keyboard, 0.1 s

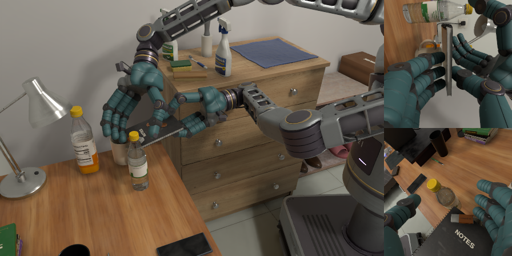R -192 574 833, -12 61 -78, -86 33 39, 129, tips 0 -80 232, 37 77 234, 0 77 234, -37 77 234. L -97 622 979, -91 8 -41, -10 -99 3, 6, tips 0 17 231, 37 -18 234, 0 -17 234, -37 -17 234. Camera 767, 0 56 83, 100 1 0

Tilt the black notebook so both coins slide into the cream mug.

L> a1 x6
